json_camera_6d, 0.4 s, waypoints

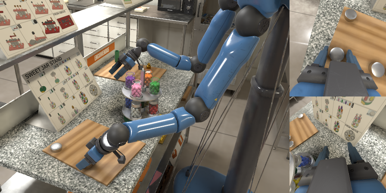R -166 -122 1446, -70 71 -1, -48 -46 75, 62. L -232 248 1035, -64 53 56, 36 -44 82, 61. Base. Camera 1623, 4 -87 -50
{"right": {"position": [-0.166, -0.122, 1.446], "rotation": [-0.530, -0.533, -0.659, -0.477, -0.455, 0.752], "gripper": 0.062}, "left": {"position": [-0.232, 0.248, 1.035], "rotation": [-0.682, -0.725, -0.096, 0.355, -0.443, 0.823], "gripper": 0.061}, "base": [0.000, 0.000, 0.000]}

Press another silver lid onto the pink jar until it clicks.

{"right": {"position": [-0.166, -0.122, 1.446], "rotation": [-0.530, -0.533, -0.659, -0.477, -0.455, 0.752], "gripper": 0.062}, "left": {"position": [-0.233, 0.252, 1.037], "rotation": [-0.682, -0.725, -0.096, 0.355, -0.443, 0.823], "gripper": 0.021}, "base": [0.000, 0.000, 0.000]}
